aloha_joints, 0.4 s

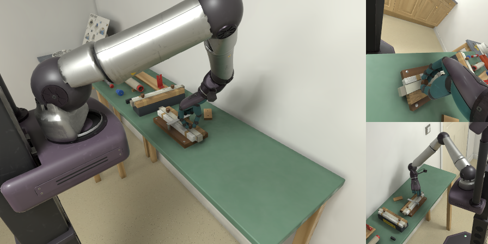R joints 32 70 45 90 -19 59 -120, 458 62 67, 0 0 -100, -66 75 0, 11, tips 15 33 124, 24 58 124, 6 59 125, -10 40 61, -21 40 55. Torso joints 832. Base. Camera -29 -531 594, 50 66 -56, 77 -63 -5
[0.566, 1.217, 0.787, 1.574, -0.323, 1.033, -2.091, 0.11, 0.015, 0.033, 0.124, 0.024, 0.058, 0.124, 0.006, 0.059, 0.125, -0.010, 0.040, 0.061, -0.021, 0.040, 0.055, 0.832, 0.000, 0.000, 0.000]

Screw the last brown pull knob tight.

[0.758, 1.101, 0.748, 1.940, -0.014, 0.268, -1.596, 0.00, 0.016, 0.048, 0.119, 0.023, 0.052, 0.122, 0.005, 0.052, 0.122, -0.010, 0.041, 0.057, -0.021, 0.041, 0.052, 0.832, 0.000, 0.000, 0.001]
